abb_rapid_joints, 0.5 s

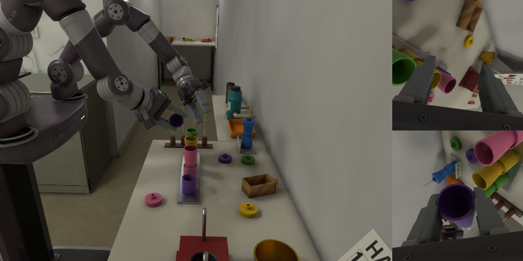R joints 4 17 13 124 119 39 134, 516 -101 219, 66 50 -56, -60 -11 -80, 43. L joints -3 37 7 95 -96 -37 -31, 594 31 190, 44 -62 -65, 39 -52 76, 58. Torso joints 725. Base. Camera 582 -889 519, -1 92 -39, 100 2 2
T_ROB_R: MoveAbsJ [4.3,16.8,12.5,124.0,119.3,38.6,133.9], vmax, fine, tool0;
T_ROB_R: g_MoveTo 43.0;
T_ROB_L: MoveAbsJ [-2.5,36.5,7.1,95.3,-96.4,-37.2,-30.8], vmax, fine, tool0;
T_ROB_L: g_MoveTo 58.0;
Set_torso [724.8];
Set_base [0.0,0.0,0.0];

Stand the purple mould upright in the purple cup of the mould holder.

T_ROB_R: MoveAbsJ [2.6,13.7,12.1,120.1,103.5,29.0,107.4], vmax, fine, tool0;
T_ROB_R: g_MoveTo 39.1;
T_ROB_L: MoveAbsJ [-5.7,56.2,1.4,71.1,-121.1,-23.3,-42.4], vmax, fine, tool0;
T_ROB_L: g_MoveTo 61.0;
